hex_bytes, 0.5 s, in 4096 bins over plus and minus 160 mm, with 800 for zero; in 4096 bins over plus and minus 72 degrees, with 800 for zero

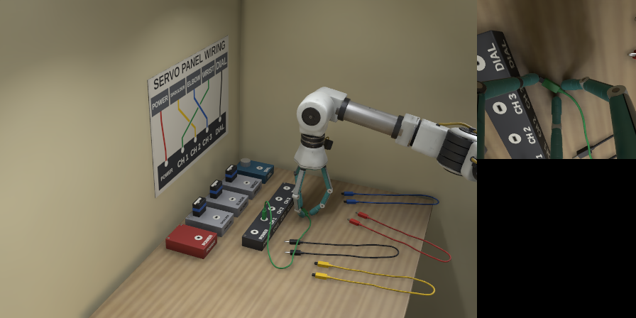R 191 811 1285, -1 100 2, 34 2 -94, 32, tips 0 -36 200, 13 7 200, -15 9 200. Base. Camera 1587, 0 46 89, 100 -1 0

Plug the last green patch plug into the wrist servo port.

7F1831856800800800D1E800800800800800800800800800800800800
